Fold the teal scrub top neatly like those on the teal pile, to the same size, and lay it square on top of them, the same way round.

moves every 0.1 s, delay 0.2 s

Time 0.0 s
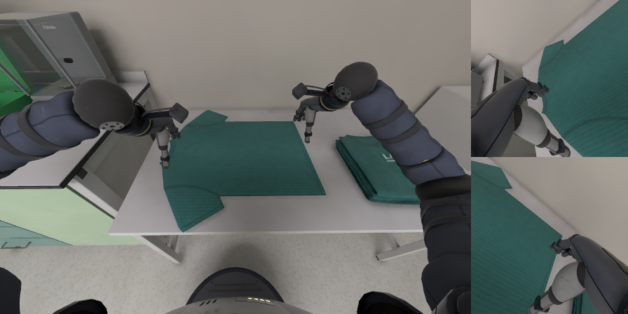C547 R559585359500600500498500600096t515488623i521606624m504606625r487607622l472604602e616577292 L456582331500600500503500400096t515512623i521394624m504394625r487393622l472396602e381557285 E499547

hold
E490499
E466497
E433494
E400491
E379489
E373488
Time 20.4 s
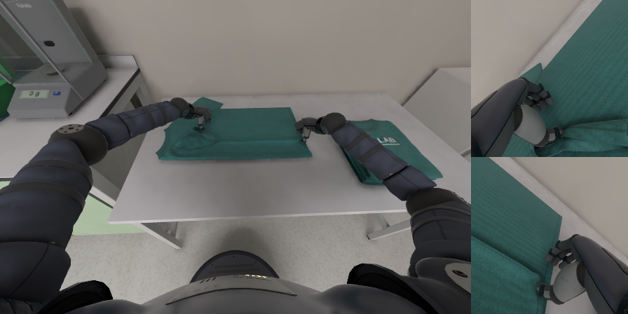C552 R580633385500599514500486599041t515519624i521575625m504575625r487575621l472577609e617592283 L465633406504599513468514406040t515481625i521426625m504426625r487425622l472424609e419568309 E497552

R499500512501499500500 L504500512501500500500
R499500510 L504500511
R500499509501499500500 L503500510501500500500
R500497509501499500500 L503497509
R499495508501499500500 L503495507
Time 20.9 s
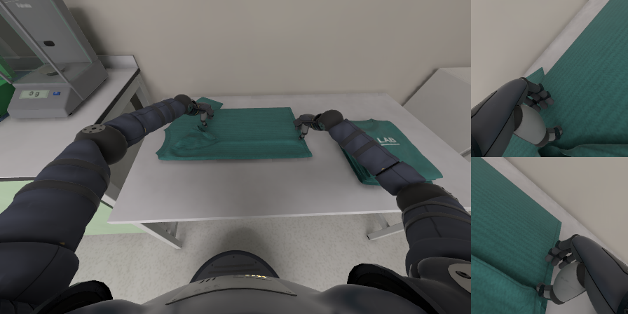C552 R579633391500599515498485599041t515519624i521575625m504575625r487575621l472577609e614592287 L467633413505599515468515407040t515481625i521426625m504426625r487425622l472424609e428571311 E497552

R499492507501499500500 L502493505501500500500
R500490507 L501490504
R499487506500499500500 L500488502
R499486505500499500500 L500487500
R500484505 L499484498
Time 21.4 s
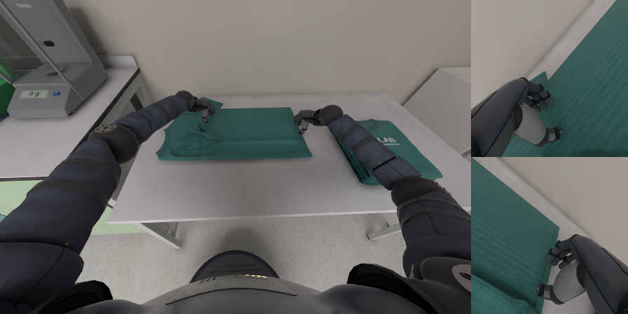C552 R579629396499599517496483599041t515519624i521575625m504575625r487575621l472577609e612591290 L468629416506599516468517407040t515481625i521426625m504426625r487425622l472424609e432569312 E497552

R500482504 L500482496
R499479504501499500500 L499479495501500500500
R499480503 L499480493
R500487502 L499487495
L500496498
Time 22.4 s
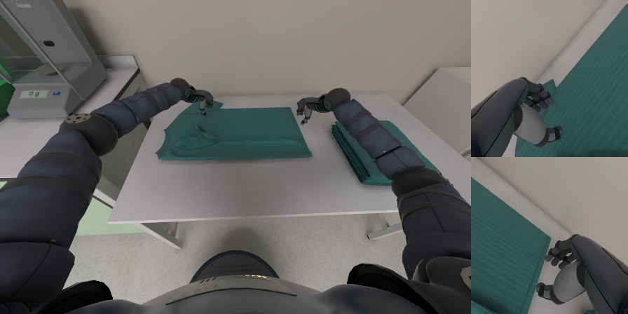C552 R579617399499598518495482598041t515519624i521575625m504575625r487575621l472577609e611587293 L468618414505598517468518407040t515481625i521426625m504426625r487425622l472424609e424563311 E497552

R500500497 L500500497 B503500500
R500500496 L500500497 B504500500
R500500495 L500500496 B505500500
R500500494 L500500494e493494498 B506500500
R501499493 L500499492 B507500500
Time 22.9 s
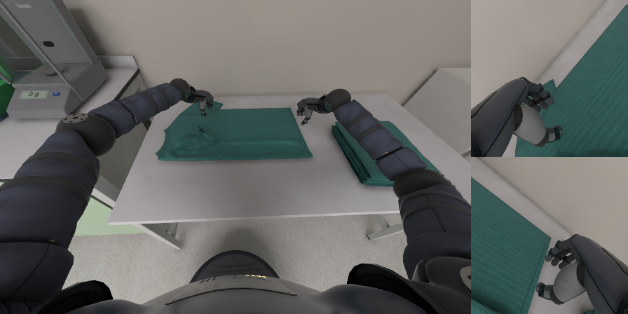C552 R579617397499598517495482598041t515519624i521575625m504575625r487575621l472577609e613587292 L468617412506598517468518407040t515481625i521426625m504426625r487425622l472424609e422562311 E497552

R501500492e507497495 L500500492 B508500500
R500500491 L500500491 B509500500
R500500490 L501500490 B510500500
R501500489 L500500489 B510500500
R501500488 L500500488 B511500500
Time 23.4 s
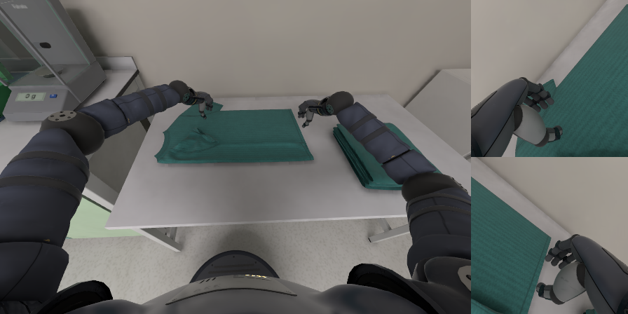C552 R579617393499598518495482598041t515519624i521575625m504575625r487575621l472577609e616586289 L468617408506598517468518407040t515481625i521426625m504426625r487425622l472424609e416560310 E497552

R500499487 L501500487 B512500500
R500500487 L501500487 B513500500
R501501487 L501501486 B514500500
R501500485 L500500485 B514500500
R501500484 L500500485e489495495 B515500500
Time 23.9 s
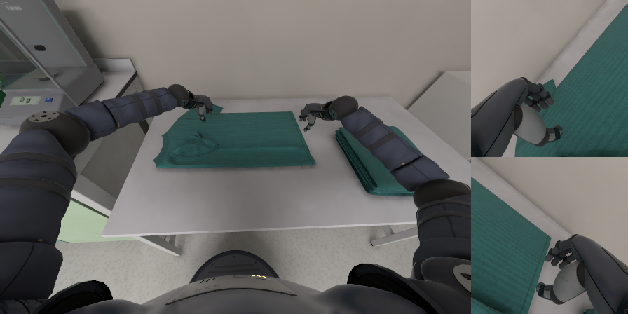C552 R579617386499598518495482598041t515519624i521575625m504575625r487575621l472577609e620586284 L469617401506598517468518407040t515481625i521426625m504426625r487425622l472424609e410558308 E497552

R501499484e509496489 L501499484 B515500501
R501500484 L501499484 B516500501
R500500484 L501500483 B516500500
R500501483 L501502482 B517500500
R501500483 L501500483 B517500500
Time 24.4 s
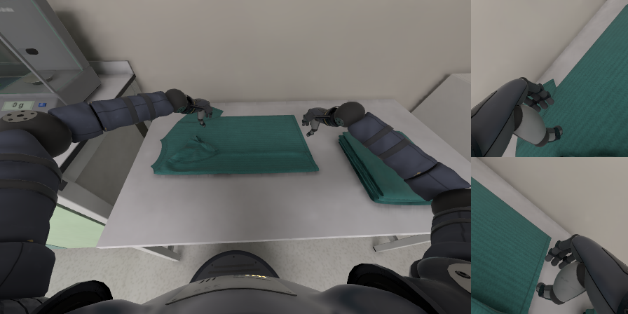C552 R580617377499598518495482598041t515519624i521575625m504575625r487575621l472577609e625584278 L469617393506598517468518407040t515481625i521426625m504426625r487425622l472424609e404556305 E497552

R501500483 L501500483 B517500500
R501499483 L501500482 B517500500
R501499482 L501500482 B517500500
R501500483 L501500483 B517500500
R501501483 L500500483 B517500500
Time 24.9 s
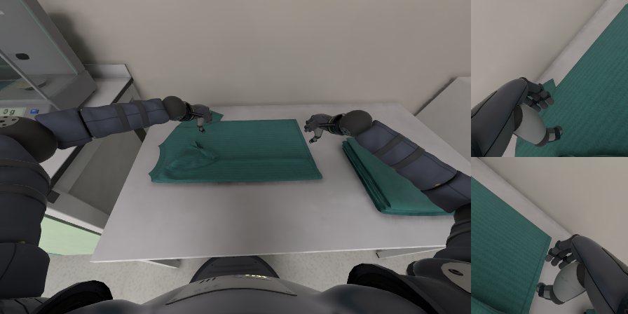C552 R580617368499598518495482598041t515519624i521575625m504575625r487575621l472577609e630581270 L469617383505598517468518407040t515481625i521426625m504426625r487425622l472424609e399557301 E497552

R501500483 L501500483 B517500500
R501500483 L501500483 B516500500
R501500483 L501500483 B516500500
R501499483 L500500484e495497496 B516500500
R500499484 L501500485 B515500500
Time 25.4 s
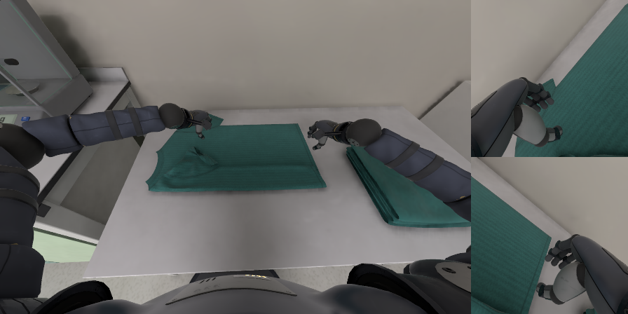C552 R581617359499598518495482598041t515519624i521575625m504575625r487575621l472577609e634577263 L470617373506598517468518407040t515481625i521426625m504426625r487425622l472424609e394558297 E497552

R501500486 L501500485 B515500500
R501500485 L500500485 B515500500
R500500486 L500499486 B514500500
R500501487 L501500487 B513500501
R501500487 L501500487 B512500501
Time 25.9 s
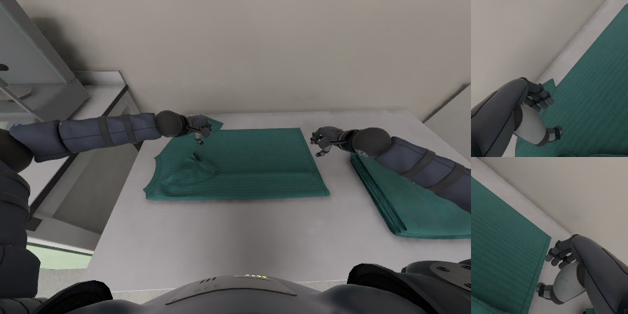C552 R581617350499598518495482598041t515519624i521575625m504575625r487575621l472577609e637571257 L470617365506598517468518407040t515481625i521426625m504426625r487425622l472424609e391558294 E497552

R501500488 L501500488 B511500500
R501499489 L500500489 B510500500
R500499490 L501500490 B510500500
R500500491 L500500491 B509500500
R500500492 L500500492 B508500500
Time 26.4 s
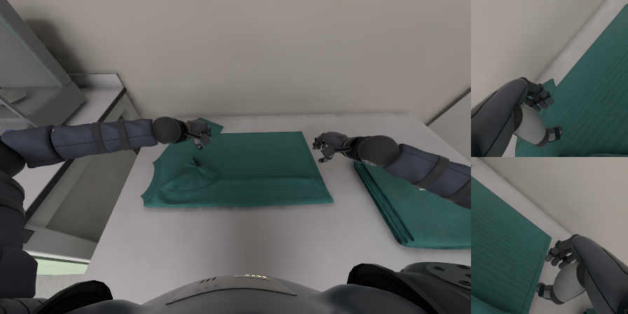C552 R582617344499598518495482598041t515519624i521575625m504575625r487575621l472577609e639565253 L471617359506598517468518407040t515481625i521426625m504426625r487425622l472424609e389559292 E497552

R501500493 L500500492 B507500500
R501500493 L501499493 B506500500
R500500494 L501500495 B505500500
R500500496 L500500496 B504500500
R500500498 L500500497 B503500500
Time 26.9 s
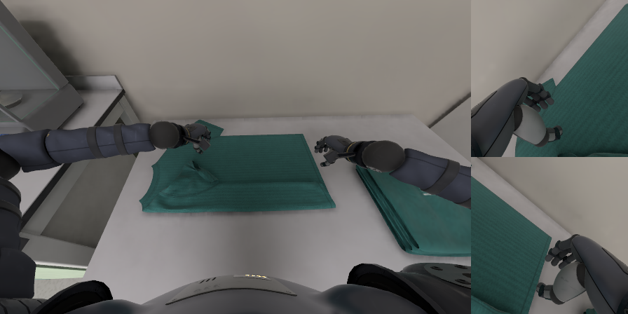C552 R582617340499598518495482598041t515519624i521575625m504575625r487575621l472577609e640561250 L471617355506598517468518407040t515481625i521426625m504426625r487425622l472424609e388559291 E497552

R500500498
hold
hold
hold
hold
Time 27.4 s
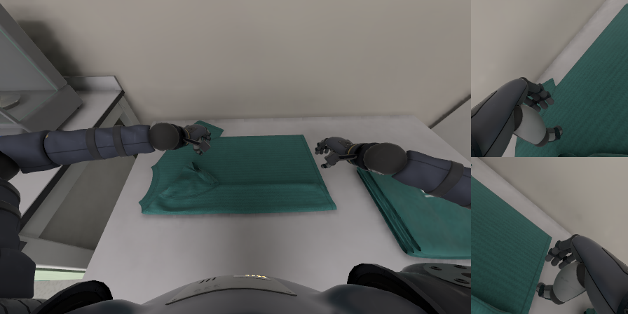C552 R582617339499598518495482598041t515519624i521575625m504575625r487575621l472577609e640560250 L471617354506598517468518407040t515481625i521426625m504426625r487425622l472424609e387559290 E497552

R500500502t500498500i500502500m500502500r500503500l500503500 L500500502t500502500i500498501m500497500r500497500l500497500
R500500504 L499500505
R499500509499501500500 L499500510499501500500t500502500i500498500m500498500
R499500514498502500500 L498500514498501501500
R499501519498502500500 L498500520498501501500
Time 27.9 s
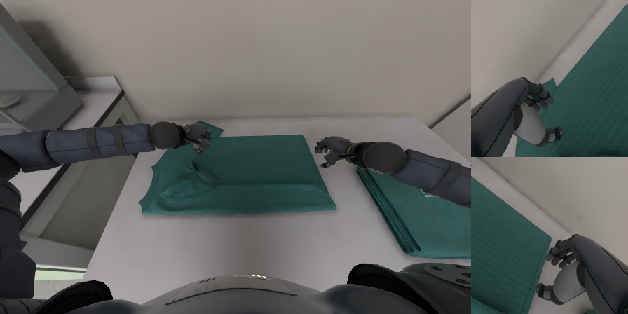C552 R582617341499599517495483598044t515517624i521577625m504576625r487577621l472579609e640562251 L471617356506599516467517407044t515482625i521424626m504423625r487423622l472421609e388559291 E497552

R499501523498502500500 L497501525498501501500
R499502528498503500500 L496503531498501501500
R498503532497503500500 L495504535498502501500e516494514
R497505536497503500500 L495505539497502501500
R498507538497504500500 L495506541497502501500
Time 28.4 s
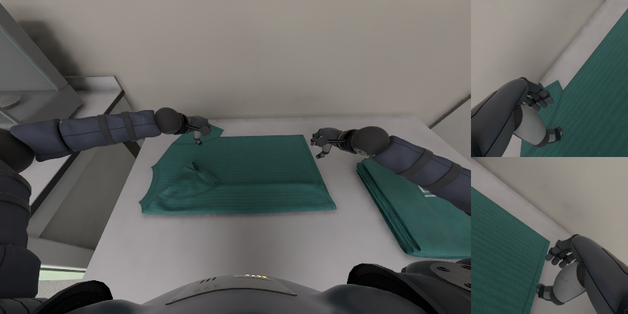C552 R581618354500599512500488599045t515517624i521577625m504577625r487578621l472579609e634577262 L469619371504599512464512407045t515483625i521423625m504423625r487423622l472421609e394557296 E497552

R498509538497504500500 L495509541497502501500
R497510537497504500500 L494511540497502501500
R497512534497503500500 L495512537497502501500
R498515530497503500500 L495514534498502502500
R499516525497504500500 L496515528498502502500
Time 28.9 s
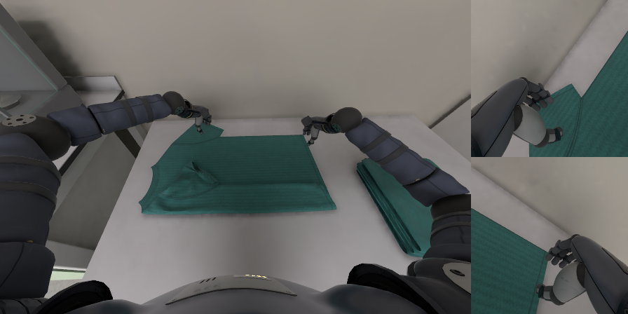C552 R580624374500600505506495600045t515517624i521577625m504577625r487578621l472579609e622588279 L466624392502600504460505408045t515483625i521423625m504423625r487423622l472421609e408559305 E497552

R499516520498504500500 L497516522498501501500
R499515514498503500500 L497516516498501501500
R499515510 L498515511499501501500
R500513506500501499500 L499513507
R500512503 L499512504
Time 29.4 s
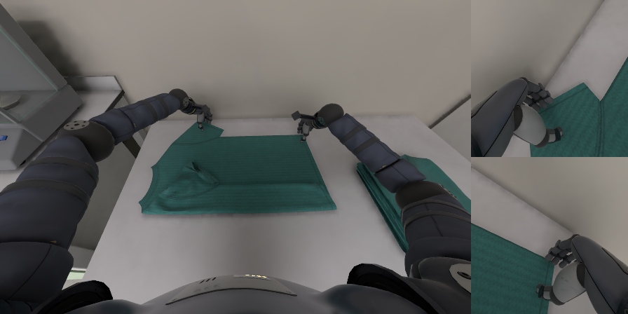C552 R579632384499600500512500599045t515517624i521577625m504577625r487578621l472579609e613592288 L465632403501600500458500409045t515483625i521423625m504423625r487423622l472421609e422568310 E497552

R500508501500500500500 L499508501
R500505500 L500505500500500500500
hold
hold
hold
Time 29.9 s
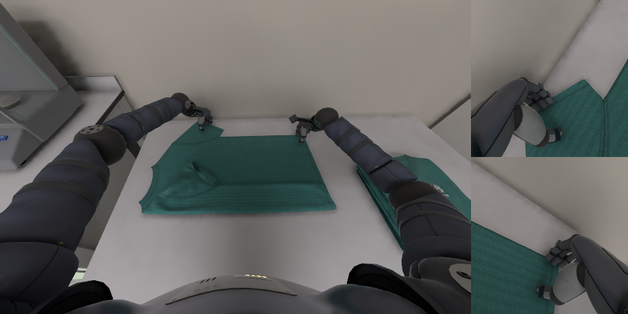C551 R579636385500600500512500599045t515517624i521577625m504577625r487578621l472579609e612593288 L465636404500600500458500409045t515483625i521423625m504423625r487423622l472421609e425570311 E497552

Rt500499500
R500502499t500505500i500495500m500495500r500496500l500495500 Lt500494500i500505500m500505500r500505500l500505500
R499502498 L499503498
R499501497m500495500r500495500l500495500 L498503497m500505500r500505500l500505500
R500502497t500504500i500496500m500495500r500496500l500495500 L497503497t501495500i500504500m500505500r500505500l500505500
R500502498t500504500i500496500m500495500r500496500l500495500 L498503497t500495500i500504500m500505500r500505500l500505500e494496498
R500501497i500496500m500495500r500496500l500495500 L498503497t500495500i500504500m500505500r500505500l500505500
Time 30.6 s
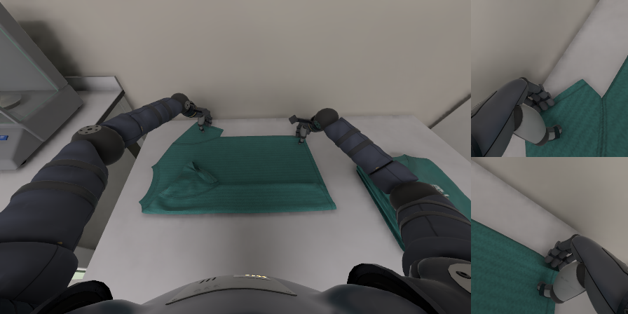C551 R579636384500600500512500599034t515522624i521571625m504571625r487572621l472573609e612594288 L464636404500600500458500409034t515478625i521428625m504429625r487428622l472427609e423570311 E497552

R500502497t500504500i500496500m500495500r500496500l500495500 L498503497t500495500i500504500m500505500r500506500l501505500
R500502497t500503500i500496500m500495500r500496500l500495500 L498503497t500495500i500504500m500505500r500506500l501505500
R500501497t500503500i500496500m500495500r500496500l500495500 L498503497t500495500i500504500m500505500r500506500l500505500
R500502497t500503500i500496500m500495500r500496500l500495500 L498503497t500495500i500504500m500505500r500506500l500505500
R500502498t500503500i500496500m500495500r500496500l500495500 L498503497t500495500i500504500m500505500r500506500l500505500
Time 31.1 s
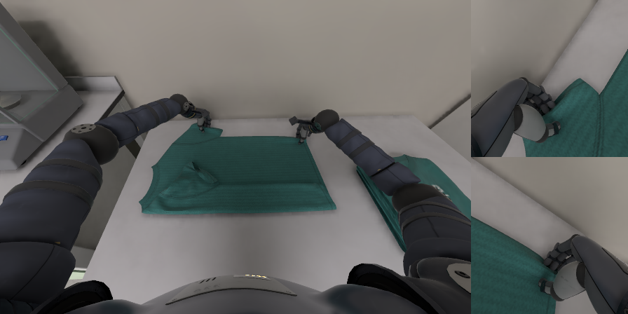C551 R579636382500600500512500599021t515528624i521565625m504563625r487566621l472565609e613594287 L463636402500600500458500409021t515471625i521435625m504437625r487437622l473435609e421569310 E497552

R499501497t500503500i500496500m500495500r500496500l501495500 L498503497t500494499i500504500m500505500r500506500l500505500
R499501497i500495500m500495500r500496500l501494500 L498503497t500494499i500504500m500505500r500506500l500505500
R500501497t500503501i500495500m500495500r500496500l500495500 L498503497t500495500i500504500m500505500r500506500l500505500
Ri500495500m500495500r500496500l500495500 L498503497t500496500i500504500m500505500r500506500l500505500
Rt500503501i500495500m500495500r500496500l500495500 Lt500496500i500504500m500505500r500506499l500505500
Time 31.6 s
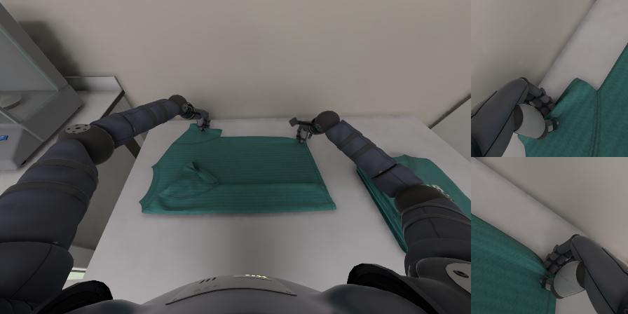C551 R579636381500600500512500599009t515533624i521559625m504556625r487560621l473557609e614594285 L463636401500600500458500409007t515464624i521441625m504445625r487446622l472443609e419568309 E497552

R500502500t500505500i500495500m500494500r500496500l500495500 Lt500495500i500504500m500505500r500505499l500505500
Rt500506500i500494500m500494500r500496500l500494500 Lt500495500i500505500m500505500l500505500
Rt500507499i500494499m500494499r500496500 Lt500494500i500505500m500506500
Rt500503499i500492498r500496500 Lt500498499i500506499m500501499
Rt501512497m500495498r500493500 Li500507499
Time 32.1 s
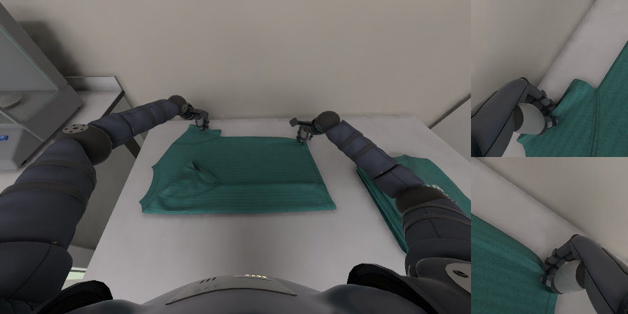C551 R578636381500600500512500599001t515535626i521553626m504550627r487554621l472549610e614594285 L463636400500600501458501409000t515463626i521445626m504449627r487453621l472450609e418568309 E497552

Rt502525491i498487495m501492496 Li500507498
Rt504536484i497481492m501489494 Lt501488497i499505498m500504499
Rt504538481i497479490m501488493 Lt502475491i498510495m501508497
Rt505538481 Lt504464484i498516492m501511495
Rm502488493 Lt505462481i498520491m501511494
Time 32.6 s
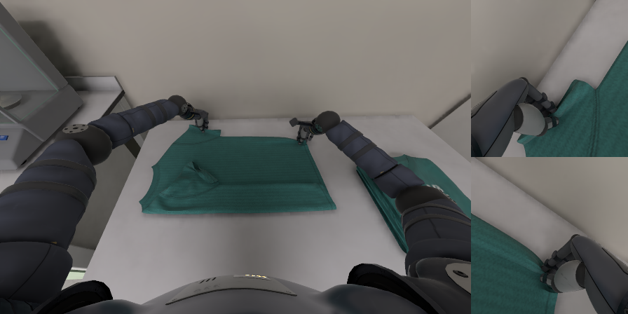C551 R579636381500600500512500599000t515536625i522551626m503549627r487547621l472548609e614594285 L463636400500600500458501409000t515462625i521447626m504449626r487453621l472451609e418568309 E497552

hold
L499502500
R500499500501500500500 L499494499500498500500m503511494
R500496499503499500500 L500485497502495499500
R500493498505498500500e508495494 L500478495503493499500
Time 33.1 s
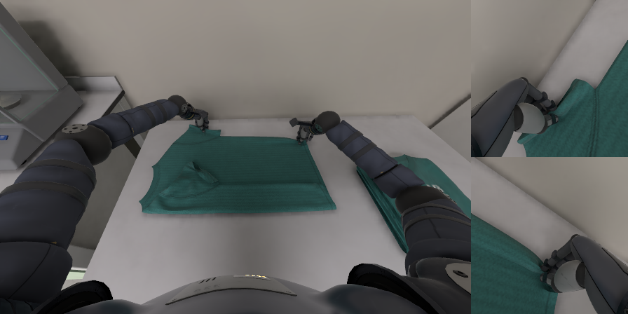C552 R579636380500600501512499599000t515537625i522552626m503550627r487547621l472548609e615594285 L463635400500600500459500409000t516459625i523446626m502450626r487453621l472451609e417567309 E497552

R500491497505498499500 L500476493503493499500
R500491496505498499500 L500477491503494499500
R500493495504498500500 L500479489503494499500e484481493
R501493494504498500500 L500479487503494499500
R501492494505498500500 L501479485503494499500
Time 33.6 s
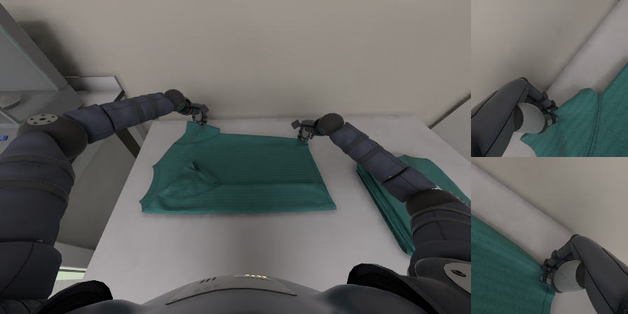C552 R578632379501600509508491599000t515537625i522552626m503550627r487547621l472548609e618592281 L463623396502600507470507405000t516459625i524446626m503450626r487453621l472451609e409558306 E497552

R501493492505498500500 L501481483502494499500
R501493492504498500500 L501482481502493499500
R501494492504498500500 L501483480503493499500
R501494491504498499500 L501484479503494500500
R500495490505498500500 L501487477503494500500e488490491
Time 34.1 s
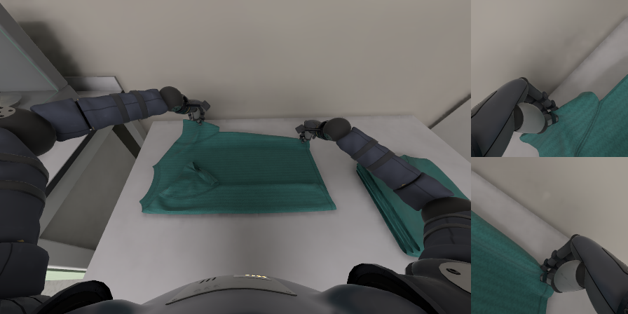C552 R579628375501598518505482598000t515537625i522552626m503550627r487547621l472548609e623590275 L463613387503599513482513402000t516459625i524446626m503450626r487453621l472451609e401552301 E497552

R501496490505498500500 L501488476503494499500
R501496489504498500500 L501490475502494500500
R501496489504499500500 L501491474502494500500
R500498489504498500500 L502494474503494500500
R501498489504498500500 L501496474503493500500
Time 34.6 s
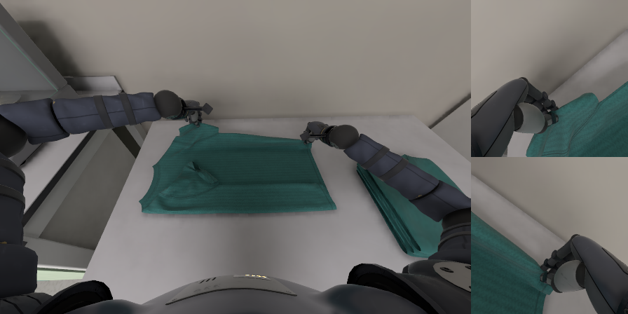C552 R579625370500597526501474597000t515537625i522552626m503550627r487547621l472548609e628588268 L464606374501598519494519402000t516459625i524446627m503450626r487453621l472451609e394549297 E497552

R501499489505498500500 L502498473503493500500
R501500489505498500500 L502499473503494500500e497498497
R501501489504498500500 L501501473502494500500
R501501489504498500500 L501503474502494500500
R501501489504498500500 L502506475503494501500
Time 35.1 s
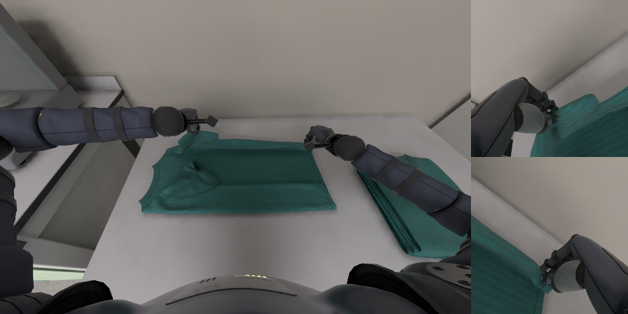C552 R580624364499594534497466594000t515537625i522552626m503550627r487547621l472548609e632585261 L464604359499597525506525403000t516459625i524446627m503450626r487453621l472451609e392548294 E497552

R500502490504498500500 L502508476503494501500
R501503491505498500500 L502510477503493501500
R501504491505498501500 L502512477502493501500
R501505491504499501500 L502512479503494501500e508508508
R501505491504498500500 L501513481503494501500
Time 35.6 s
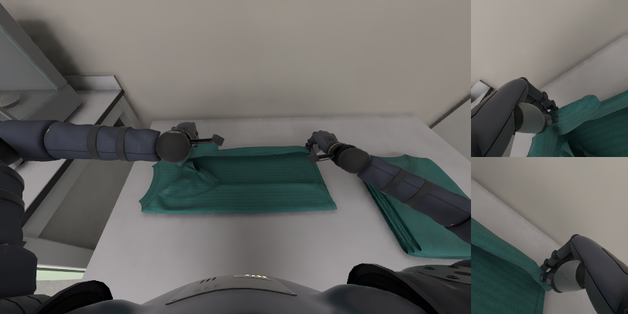C552 R580626359497591542494458590000t515537625i522552626m503550627r487547621l472548609e635582255 L465609346494595530518530406000t516459625i524446627m503449626r487453621l472451609e394553296 E497552

R501505492504498500500 L501516483503494501500
R501506493505498500500 L501518484503494501500
R500507494505498501500 L501519486503493501500
R500507495504498501500e500501492 L502519487502493501500
R501507496504498500500e499503493 L501520490502494501500
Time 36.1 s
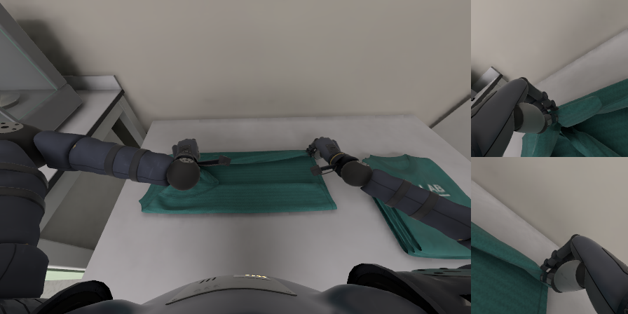C552 R580628355495587549491450586000t515537625i522552626m503550627r487547621l472548609e636582249 L466617337489593535528537411000t516459625i524446627m503449626r487453621l472451609e400561300 E497552

R501508496504498500500e498506492 L501521492503494501500
R500509497504499501500e497510491 L501523494503493501500
R500507499505499501500e496511492 L501522497503494501500
R500505499e497508494 L500514499502496501500
R500502499501499500500 L500505499
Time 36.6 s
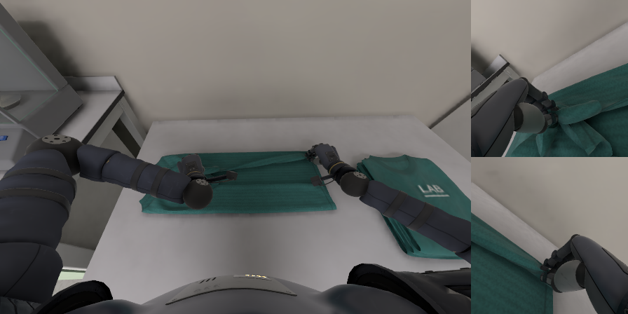C552 R580633354493582556489443582000t515538625i522552626m503550627r487547621l472548609e634586245 L466630333483591538537542417000t516459625i524446627m503449626r487453621l472451609e407572303 E497552

hold
hold
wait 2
R499500499494500499500t504535483i497481491m502489494r500501501l500502500 L501500500494500497500t503468484i496519491m501510495r500499501l500499500
R499499498487500498500t502520491i498493496m501500497r500509501l499506501 L502499499487500495500t501483492i497508496m501500498r499491501l499493501
R500498497485501498500t500497498i499510500m499510498r500520502l498518501 L503499499485500494500t500506499i499492499m501486501r499484501l499482501
